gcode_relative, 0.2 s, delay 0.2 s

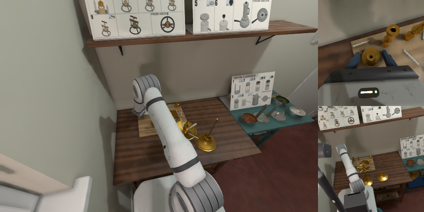R 738 127 26, 62 -15 -77, -22 -98 1, 68. Base. Camera 4 134 823, 69 -14 -71, -19 -98 0

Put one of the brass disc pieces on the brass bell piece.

G91 G1 X0.0 Y0.0 Z0.0 A0.0 B0.0 C0.0 S41.1
